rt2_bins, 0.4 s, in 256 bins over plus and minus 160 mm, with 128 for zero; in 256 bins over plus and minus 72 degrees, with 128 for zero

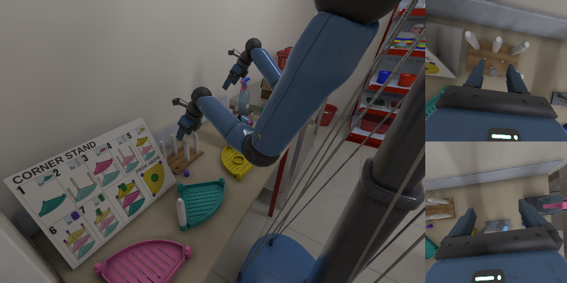R 582 -347 1125, 50 3 -86, 5 -100 0, 94. L 590 37 1000, 48 -1 -87, -3 -100 0, 48. Base. Camera 55 606 1460, 47 -70 -54, -83 -56 0

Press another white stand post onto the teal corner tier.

0 128 128 128 128 128 128 0 129 128 120 128 128 128 124 128 128 128
